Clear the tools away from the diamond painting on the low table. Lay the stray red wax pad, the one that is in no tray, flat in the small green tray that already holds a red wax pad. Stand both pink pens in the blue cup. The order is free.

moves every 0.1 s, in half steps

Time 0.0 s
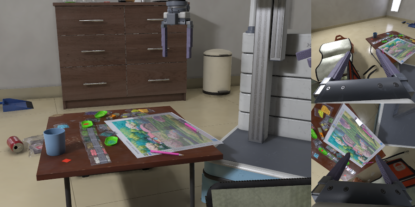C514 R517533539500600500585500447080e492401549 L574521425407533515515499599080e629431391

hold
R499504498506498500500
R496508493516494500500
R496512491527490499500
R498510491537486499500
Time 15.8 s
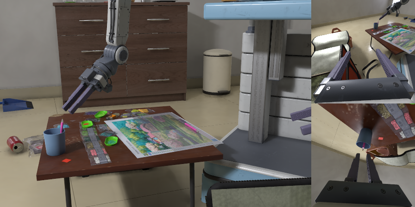C514 R430568502444562445578518440020e483457534 L574555425407533515515499599080e629465391

R507492496519468532500
R507494496520468532500
R507496496520468532500
R507498496520468532500
R506500493520470532500
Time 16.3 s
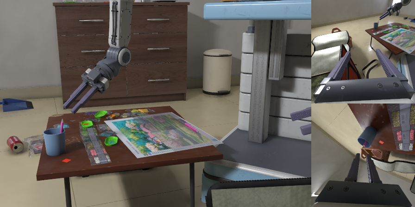C514 R432567502443557441582545464020e483459536 L574555425407533515515499599080e629465391

R506502493520470532500
R506502493520470532500
R506504493520470532500
R506504493520470532500
R506506491520470532500
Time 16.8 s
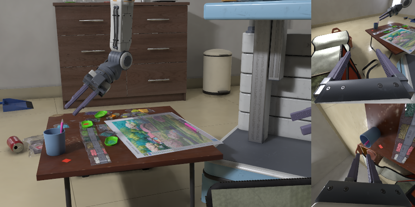C514 R433568500444553436573567490020e483462538 L574555425407533515515499599080e629465391

R506504493520470532500
R506506493522472533500
R506506491522472533500
R506508491522472533500
R506506491520470534500
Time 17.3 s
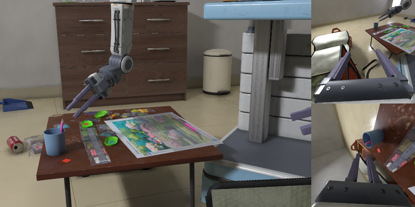C514 R434569498445550433557581514020e483465538 L574555425407533515515499599080e629465391

R504506491520470534500
R506508491520470534500
R506510491522472533500
R506510491522472533500
R504510491522472533500
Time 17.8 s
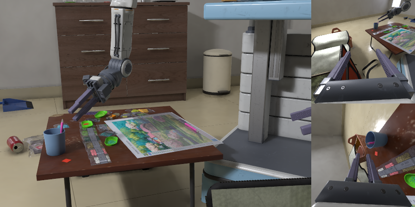C514 R435571497448547429527588539020e483469539 L574555425407533515515499599080e629465391

R504510491522472535500
R504510491522472535500
R504512491522472535500
R504512491522472533500
R505514489522472533500
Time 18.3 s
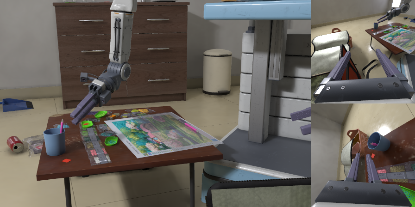C514 R436574495452547426495583555020e483472538 L574555425407533515515499599080e629465391

R505514489522474533500
R503514490522474535500
R503514490522472535500
R503516490522472533500
R501516490522472533500
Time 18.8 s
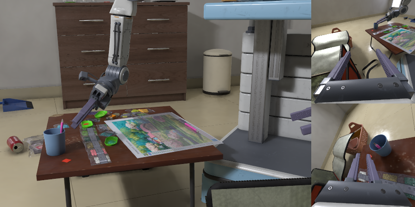C514 R437577492455547424464568564020e484475537 L574555425407533515515499599080e629465391

R501516490522474533500
R501516490522474535500
R501518490522474535500
R501518490522472535500
R501518490522472535500
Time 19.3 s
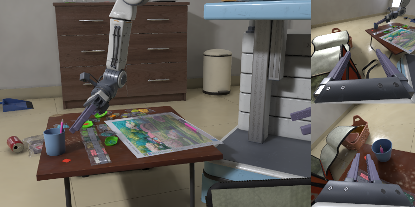C514 R437581490458549423437545563020e484479536 L574555425407533515515499599080e629465391

R501518490522472533500
R501518490522474533513
R499518489522474533500
R498516491522474533500
R498516491521476530500
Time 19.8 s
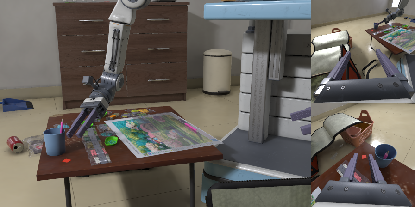C514 R437584488461551424417517554033e484482533 L574555425407533515515499599080e629465391

R500514492518478527500
R500512494515482522500
R502510494512486518500
hold
hold
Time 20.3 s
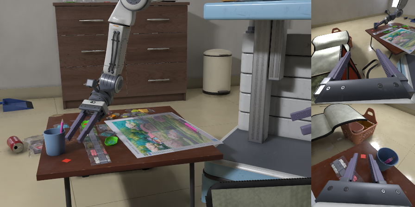C514 R437587487462553424411500545033e484483532 L574555425407533515515499599080e629465391

hold
hold
R491518487
R482536475500500500496
R480548468
R481544468
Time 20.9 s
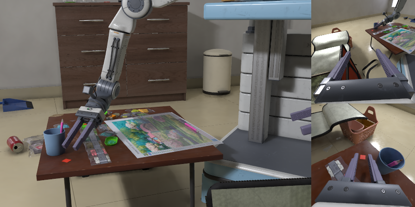C514 R434592483462553424410500545029e485489529 L574555425407533515515499599080e629465391

R484536473499502502500
R488530476
R492522483
R494516490
R497510497
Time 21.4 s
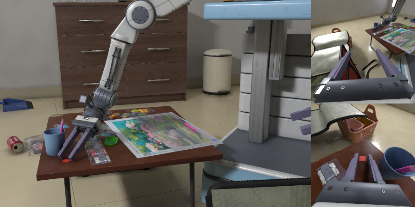C514 R432598479461553424411500545029e488498525 L574555425407533515515499599080e629465391

hold
hold
R500500500
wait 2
R500500500500500500497
hold
R500500500500500500497
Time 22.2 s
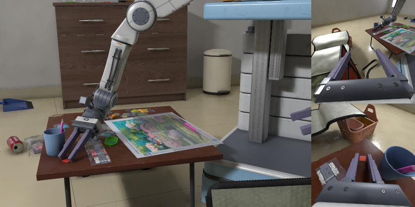C514 R432598479461553424411500545026e489499525 L574555425407533515515499599080e629465391

hold
R500500500500500500497
hold
R500500500500500500497
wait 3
R506482502501500498500
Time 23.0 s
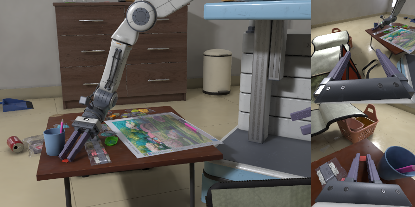C514 R432598479461553424411500545020e489499525 L574555425407533515515499599080e629465391

R514464508499500498500
R538454527496500493500
R561458549493502488500
R565468581493510488500
R551476606494516490500
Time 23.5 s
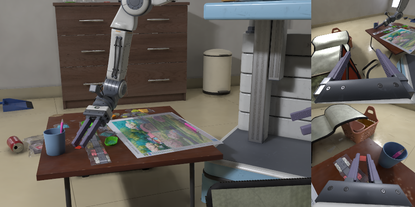C514 R442590488462553424413507548020e485487532 L574555425407533515515499599080e629465391

R527486627498522493500
R506494636499526498500
R491498638502528501500
R482500638504530501500
R478500639505530503500
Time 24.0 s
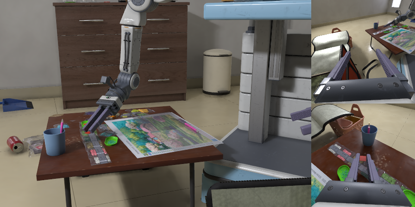C514 R442589517449553433424508564020e489484551 L574555425407533515515499599080e629465391

R475502640505530503500
R474502638505530503500
R475502634505530503500
R476500622505530505500
R480500608505526505500
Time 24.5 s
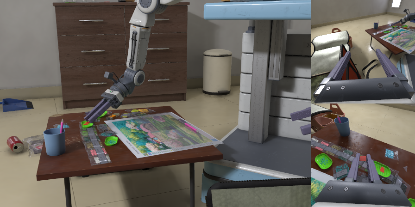C514 R437589545434553447439503579020e497485565 L574555425407533515515499599080e629465391

R483500589505522503500
R487500571505518503500
R492500546
hold
R498500506500502500500
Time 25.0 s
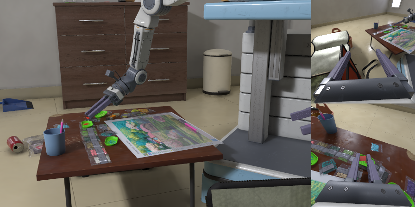C514 R434589557428553455447500585020e501487569 L574555425407533515515499599080e629465391

hold
hold
hold
hold
R496514499
R492526498
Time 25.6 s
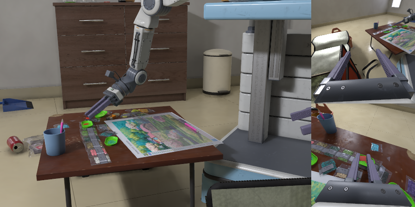C514 R434590557428553456448500585020e501487569 L574555425407533515515499599080e629465391

R491534496500502500500
R493530496
R495524497
R496518499
hold
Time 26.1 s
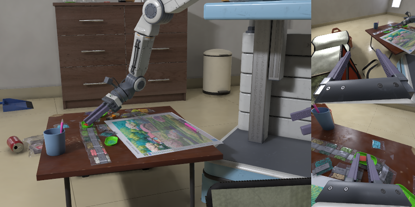C514 R433596556428553456448500586020e502494567 L574555425407533515515499599080e629465391

hold
hold
hold
R502500501500500500503
hold
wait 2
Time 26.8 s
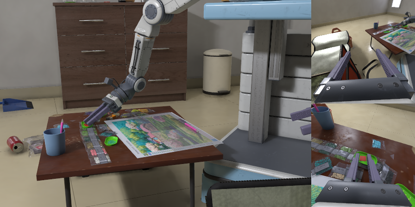C514 R433596556428553456448500586023e502495567 L574555425407533515515499599080e629465391

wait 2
R504476501498502499500
R510456503496506499500
R518452501489516495500
R528466495482528489500
R536482489479536486500
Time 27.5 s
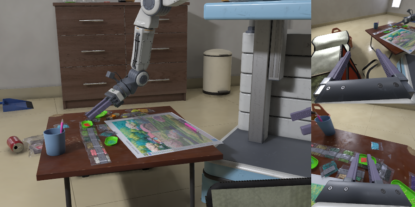C514 R436590556426553459455506589023e500486569 L574555425407533515515499599080e629465391

R538488487477540486500
R541492486479540486500
R541494486479542486500
R545498485481542487500
R548500484483542487500
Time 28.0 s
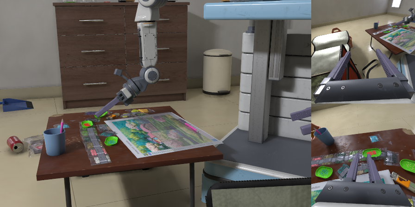C514 R444588553421556474485524596023e497479568 L574555425407533515515499599080e629465391

R552502483485544488500
R554502483489546487500
R560502483495546486500
R566502484500546485500
R572504484504546486500
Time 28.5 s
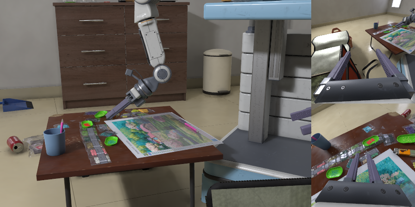C514 R456588549422562496519531593023e492477560 L574555425407533515515499599080e629465391

R577504483507546487500
R584504481512544487500
R589502482514544487500
R595500484516542488500
R602498483518542488500
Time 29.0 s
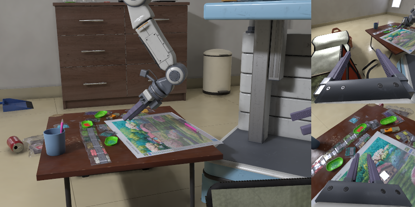C514 R474589545431568525551521584023e484480536 L574555425407533515515499599080e629465391

R606498482518540488500
R610496481518540488500
R617496481517540490500
R621494480519540491500
R625494479517540492500
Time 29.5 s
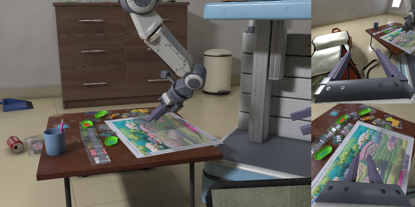C514 R495589541446569548572508569023e489486494 L574555425407533515515499599080e629465391

R625492479516538496500
R627494480513536497500
R625494479511534499500
R615496479506532500500
R605498480502528499500
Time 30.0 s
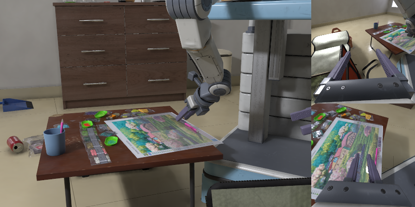C514 R521587537462564567587500550023e522489454 L574555425407533515515499599080e629465391

R588500482501522498500
R572502486498518499500
R546502489
hold
hold
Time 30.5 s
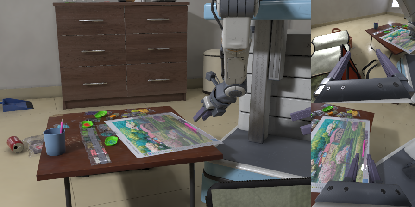C514 R537586534470563571593501538023e544489444 L574555425407533515515499599080e629465391

R502502499501502498500
hold
hold
hold
R495518511
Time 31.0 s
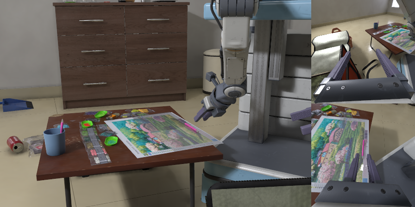C514 R537587534472564572593500537023e544488444 L574555425407533515515499599080e629465391

R490534524501500498497
R487544534
R487544534
R489536528
R491530525
